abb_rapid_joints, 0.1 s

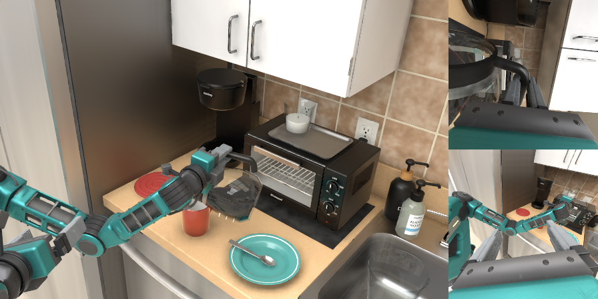R joints 60 32 0 126 -72 87 -16, 327 -106 319, 16 95 -25, 94 -8 33, 94. L joints 64 -13 -12 69 106 80 131, 654 245 272, 56 83 0, 7 -5 100, 18. Torso joints 146. Camera 583 -716 838, 6 86 -50, 100 -6 3
T_ROB_R: MoveAbsJ [60.0,32.2,0.2,126.1,-72.0,86.7,-15.5], vmax, fine, tool0;
T_ROB_R: g_MoveTo 94.0;
T_ROB_L: MoveAbsJ [63.5,-13.0,-11.6,69.2,105.5,80.4,131.1], vmax, fine, tool0;
T_ROB_L: g_MoveTo 17.9;
Set_torso [145.9];

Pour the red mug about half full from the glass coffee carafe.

T_ROB_R: MoveAbsJ [59.9,32.2,0.3,126.3,-72.0,86.7,-15.5], vmax, fine, tool0;
T_ROB_L: MoveAbsJ [61.8,-12.8,-11.9,72.7,104.3,80.2,133.7], vmax, fine, tool0;
T_ROB_L: g_MoveTo 0.0;
